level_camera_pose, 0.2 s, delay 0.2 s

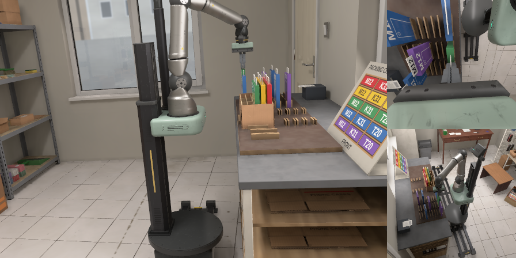R 255 161 1873, 0 100 0, -99 0 10, 1. Base. Camera 1251, -2 25 97, 100 7 0
R564540718500600500401500510001 B500500500

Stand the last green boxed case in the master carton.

R564515718500600500401500510000
